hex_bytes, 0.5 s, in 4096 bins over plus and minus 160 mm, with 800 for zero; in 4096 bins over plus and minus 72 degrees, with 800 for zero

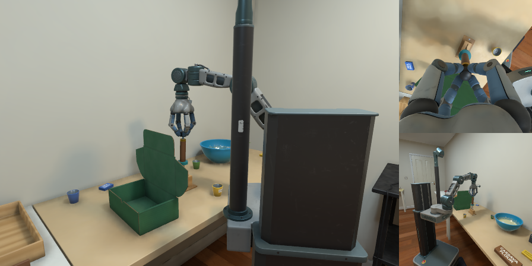R -80 219 1095, 1 100 1, 44 1 -90, 21, tips 0 -20 157, 20 0 157, 0 20 157, -20 0 156. Base. Camera 504, 0 20 98, 100 0 0

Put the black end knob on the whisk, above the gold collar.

8037F8829803803800F62800800800800800800800800800800800800800800800
